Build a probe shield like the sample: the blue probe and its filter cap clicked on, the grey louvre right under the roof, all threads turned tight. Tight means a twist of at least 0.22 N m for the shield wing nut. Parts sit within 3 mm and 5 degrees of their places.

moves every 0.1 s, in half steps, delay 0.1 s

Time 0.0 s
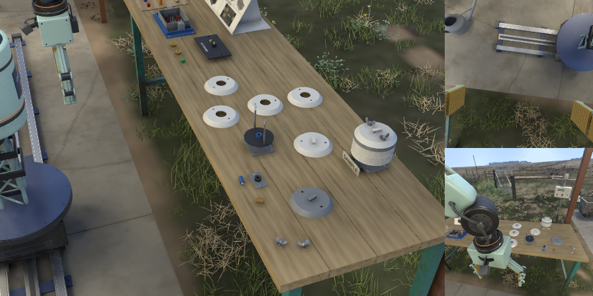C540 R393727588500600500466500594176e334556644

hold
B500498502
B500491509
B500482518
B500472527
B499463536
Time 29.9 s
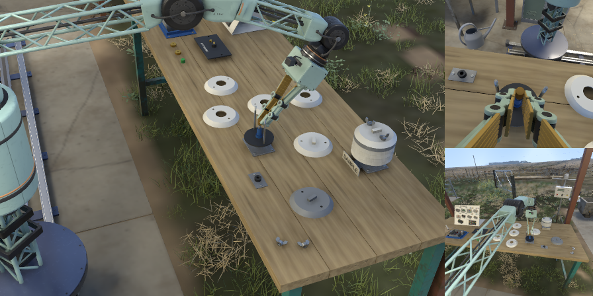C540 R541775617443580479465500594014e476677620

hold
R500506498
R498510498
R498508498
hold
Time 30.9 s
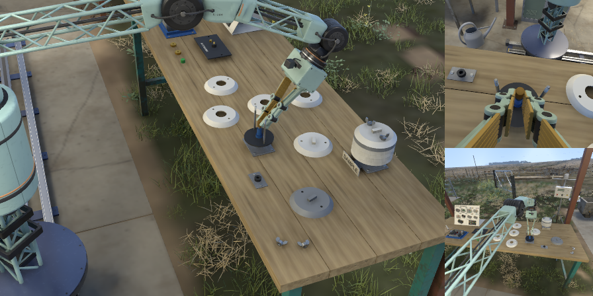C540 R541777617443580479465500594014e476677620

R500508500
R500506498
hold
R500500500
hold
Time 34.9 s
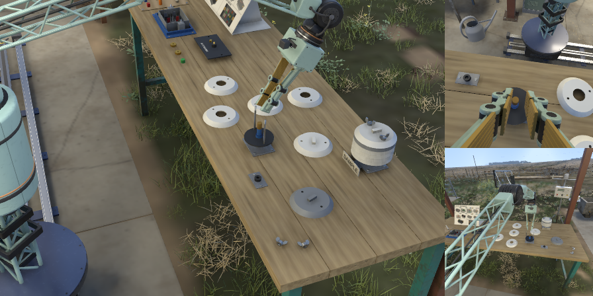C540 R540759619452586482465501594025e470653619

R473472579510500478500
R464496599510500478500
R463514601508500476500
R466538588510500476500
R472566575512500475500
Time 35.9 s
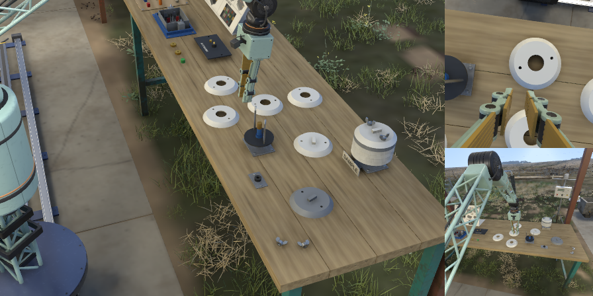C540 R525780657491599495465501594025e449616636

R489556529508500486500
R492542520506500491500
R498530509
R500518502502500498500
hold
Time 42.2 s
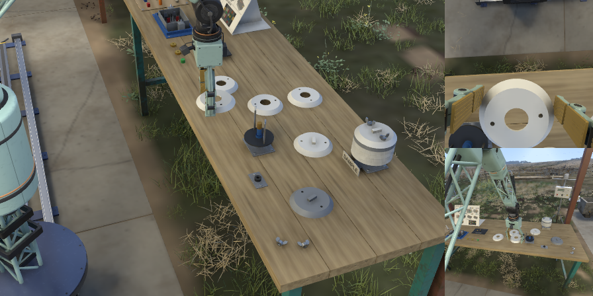C540 R494768634499600501486499599125e428587621

R572444460498514498500
R581476456498508500500
R589508452
R585526453
R573528457
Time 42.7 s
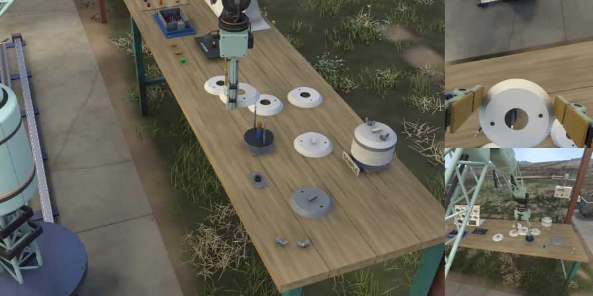C540 R515757623498600501496499600125e432590613

R557524467
R544524475499500494500
R526524487
R509522496
R500516500
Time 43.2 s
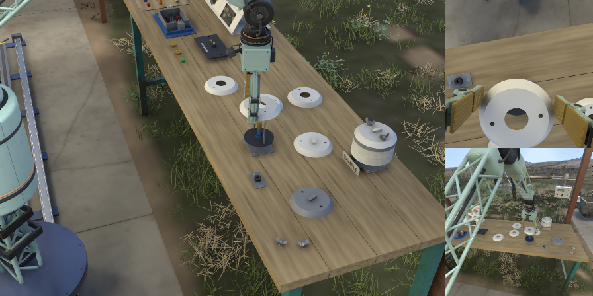C540 R529763615499600501496499600125e442600608

hold
hold
hold
R502502500
R502506500
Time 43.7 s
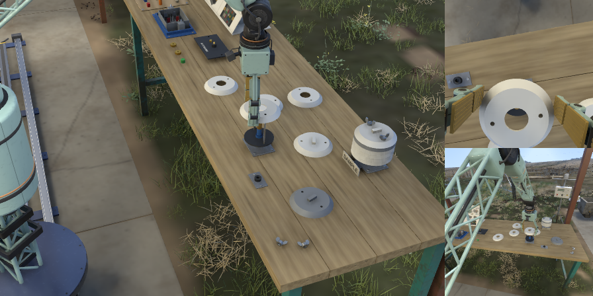C540 R529765615500600500496500600125e442600608

R502510500
R500510502
R500510500
R500508500500500498500
R500506500
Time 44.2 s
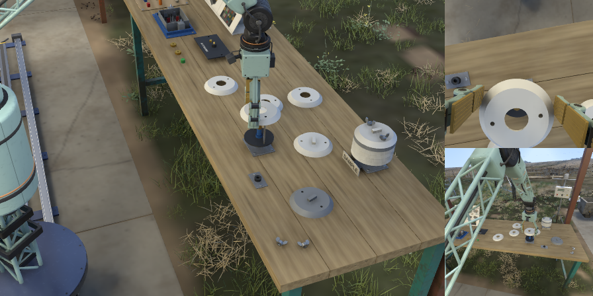C540 R529767615500600500496500600125e443602608

hold
hold
hold
R500516500
R500534500
R500550500
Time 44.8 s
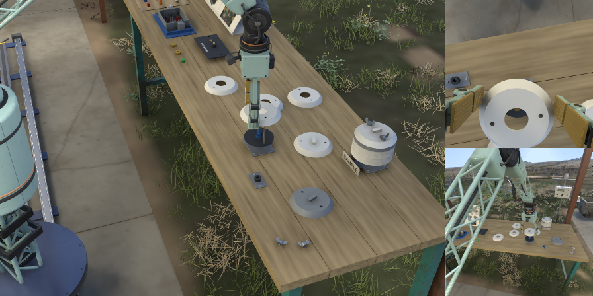C540 R529769615500600500496500600125e444603608

R500552500
R500554500
R500554500
R500550500
R500544500
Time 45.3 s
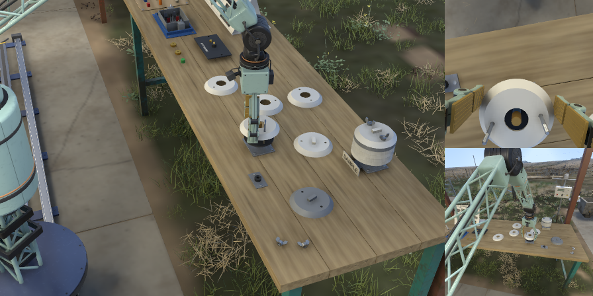C540 R529783615500600500496500600125e450611609

R500532500
R498520500
R498510500
R500504500
hold
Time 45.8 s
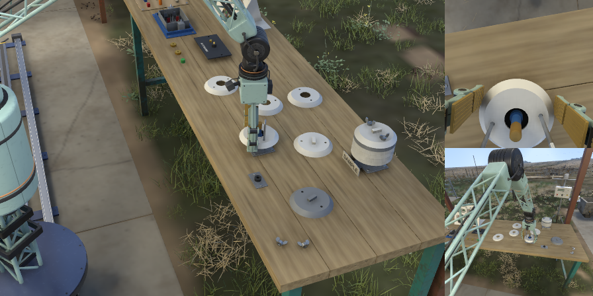C540 R529791615501600500496500600125e453616609

hold
R500502500500500500515
hold
hold
hold
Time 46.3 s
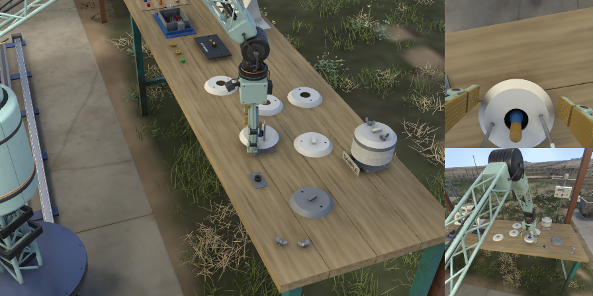C540 R529791615501600500496500600140e453616609

R500490500
R500476502
R498456513
R497442527
R498428541
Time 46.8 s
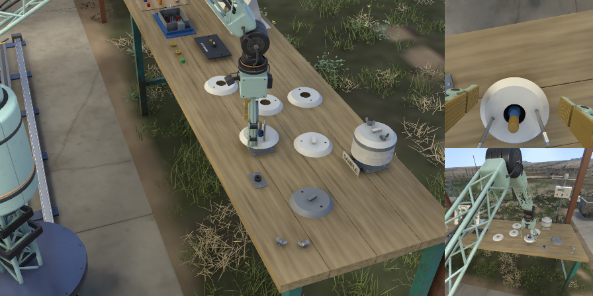C540 R529785617501600500496500600140e451612610

R497418549
R498412553
R497410556
R496426562501498504500
R494450576501494504500
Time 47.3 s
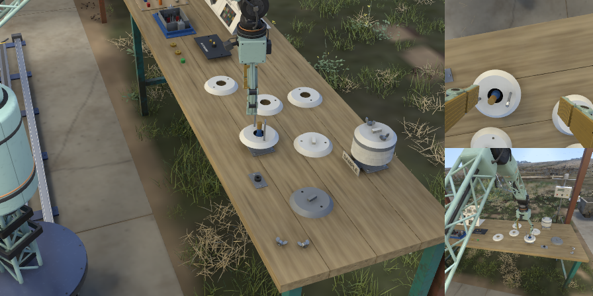C540 R528761631501600500495500600140e440600617

R493486589500490502500
R492518595500486502500
R494538597500484502500
R494546597502484500500
R492544595502484500500
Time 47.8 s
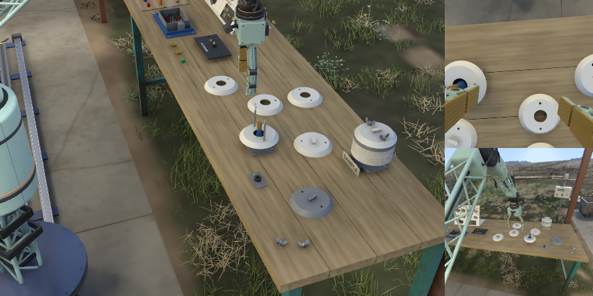C540 R526763656499600499484501599140e439601631

R492542595502482500500
R494544597504482499500
R492544595504484499500
R494542593504484497500
R494544595502484500500
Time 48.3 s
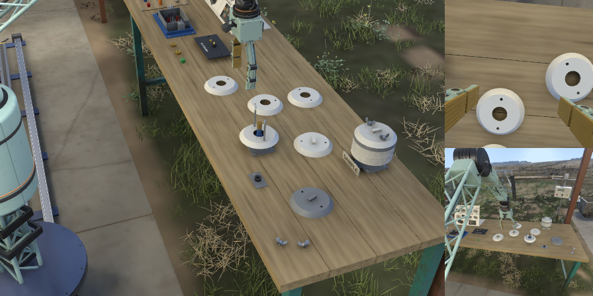C540 R524774682499600499469501595140e441611647

R494542595502484500500
R494544595502484500500
R493540589504484497500
R493534581504486497500
R495530566504488497500
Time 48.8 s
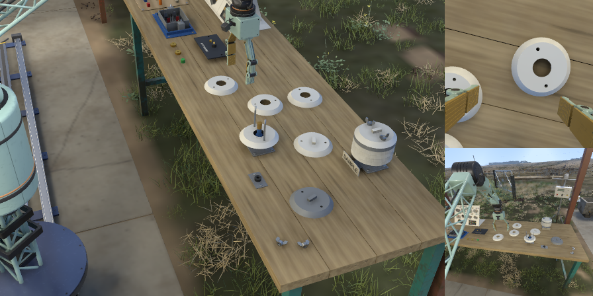C540 R522785707499600498454501589140e443624664

R496528554504492499500
R499524535504494499500
R499522516
R501514506
hold
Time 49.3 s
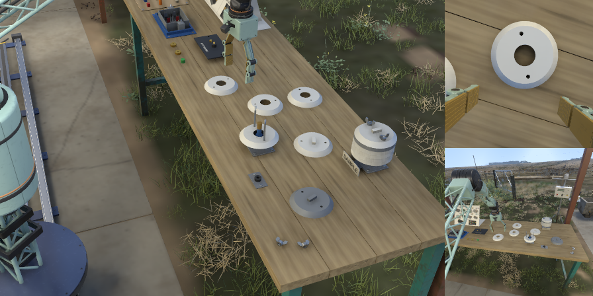C540 R521792717499600499449500586140e443632672

hold
hold
hold
R498508498500500500460
R498516498500500500460
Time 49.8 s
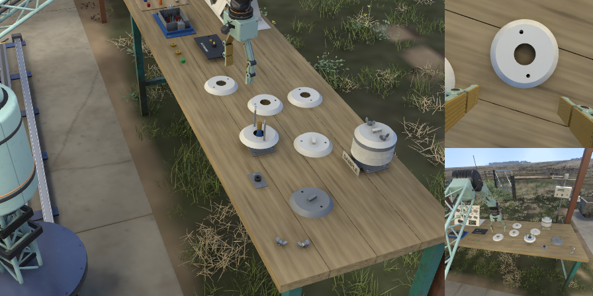C540 R521793717500600500449500586140e443632672

R498520498500500500460
R493516497500500500460
R482508489500500500460
R470504481500502500460
R453500470500506500460
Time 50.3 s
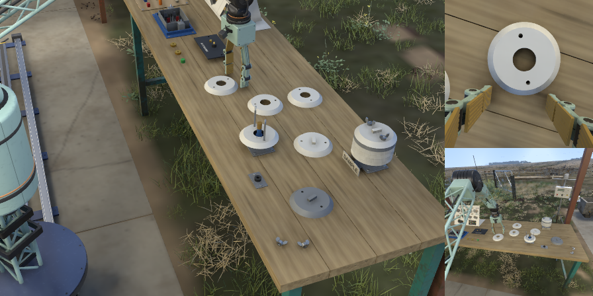C540 R518797716500600500449500586097e443633672

R442500462500508500500
R430500455500510500500
R424502454498510500500
R422498454498510502500
R427500459499512504500
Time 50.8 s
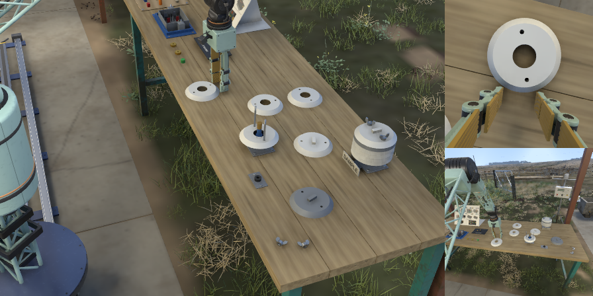C540 R501797705502600501457500590060e438620668

R436500466499512504500
R446500472499510504500
R459500479497506505500
R469500486496504503500
R476502490
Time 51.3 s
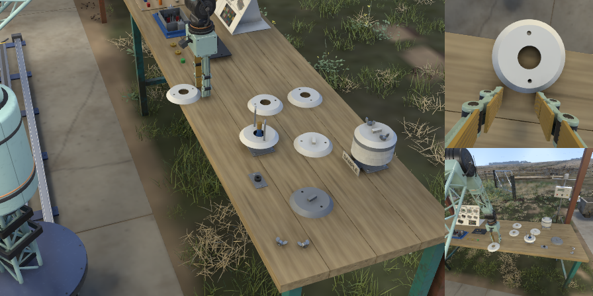C540 R486796696501600501465500594060e433611665

R480502492
hold
hold
hold
R500500500
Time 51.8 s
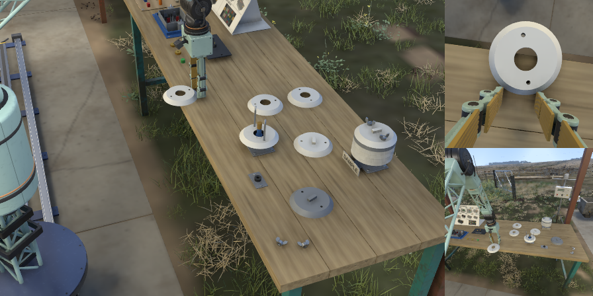C540 R483797695500600500465500594060e431610665

R498498500500500500540
R493488497500500500540
R485478495500500500540
R465482488500500500540
R446494482500500502540
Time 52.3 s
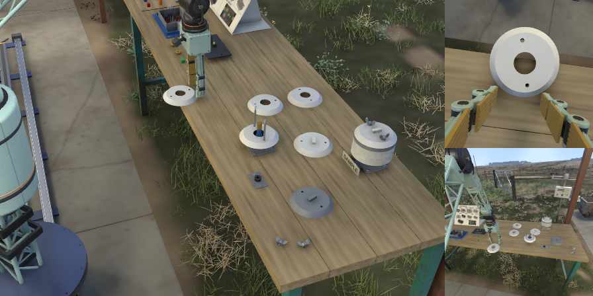C540 R480793694501600500465500594087e430607665

R430500477500500502540
R430500475500500500539
R439508477
R454518482
R469524490
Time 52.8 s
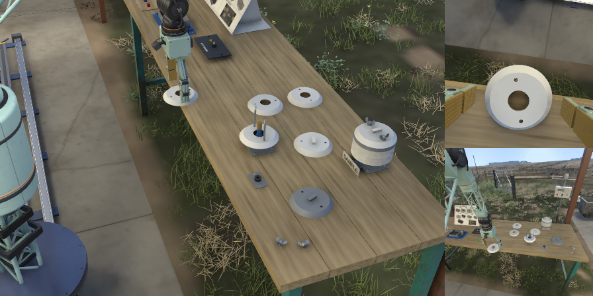C540 R463795688501600501465500594148e424601664

R480528494
R491526498
R498518498
R500510500
hold
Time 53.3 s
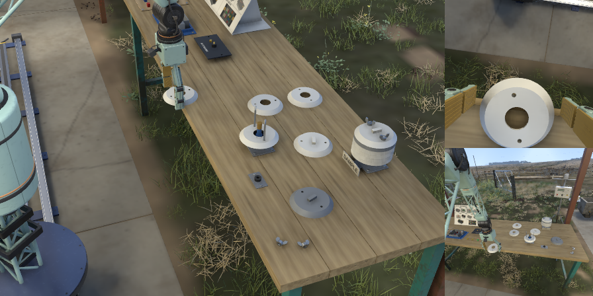C540 R459801687500600500465500594148e426604666

hold
hold
R500500500500500500460
R500500500500500500460
R500500500500500500460
R500500500500500500460
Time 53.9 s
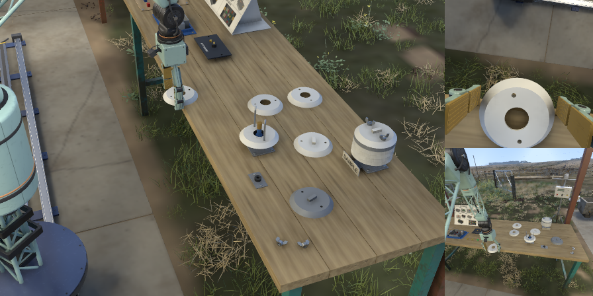C540 R459801687500600500465500594129e426605667

R500500500500500500490
R500500500500500500490
R502492500500500500490
R504476497500498500500
R515462485500492500500
R534458465500484502500
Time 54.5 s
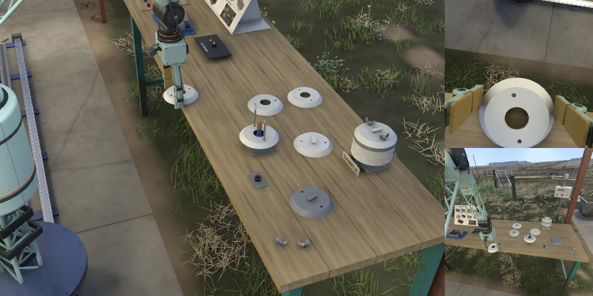C540 R460799687500600500465500594127e425603666

R553458447500476502500
R563454435498470502500
R568454430498468500500
R570454429498466498500
R568454430497466496500
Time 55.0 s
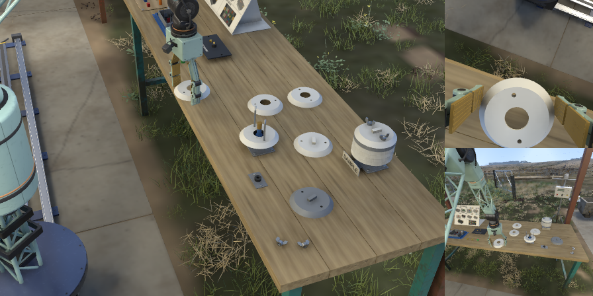C540 R474786673499600501443498582127e427596650

R567452428497466496500
R570454429498468498500
R570454429498468498500
R570454429498466498500
R568452430498466498500
